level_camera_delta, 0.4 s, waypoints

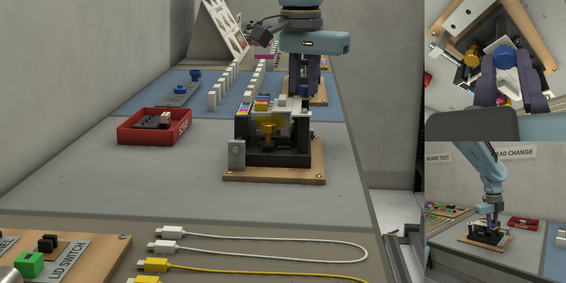R 137 183 985, 0 100 0, 83 0 -57, 20. Base. Camera 1141, 0 27 96, 100 1 0

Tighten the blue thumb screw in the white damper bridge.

R506500507500595500490 B500500500
